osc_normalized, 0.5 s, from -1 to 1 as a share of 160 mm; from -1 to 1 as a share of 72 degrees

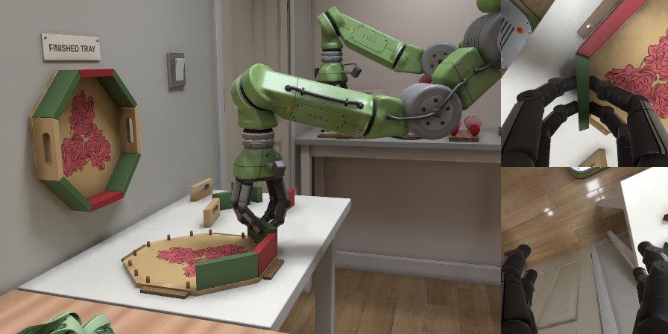R 474 -223 203, 0 0 -100, 34 94 0, 126, tips 18 -74 147, 18 74 147, -18 74 147, -18 -74 147. L 496 338 54, 1 -1 -100, 73 69 0, 7, tips 19 9 145, 18 -13 146, -18 -12 146, -18 11 146. Base. Camera 187 1211 351, 34 -92 -20, -94 -35 -2

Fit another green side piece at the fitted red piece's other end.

[-0.004, -0.004, 0.001, 0.000, 0.000, 0.000, -1.00, 0.000, 0.000, 0.000, 0.000, 0.000, 0.000, 0.000, 0.000, 0.000, 0.000, 0.000, 0.000, -0.004, -0.008, -0.099, 0.000, 0.000, 0.000, 1.00, -0.005, 0.004, 0.006, 0.000, 0.000, 0.000, 0.000, 0.000, 0.000, 0.000, 0.000, 0.000, 0.000, 0.000, 0.000]
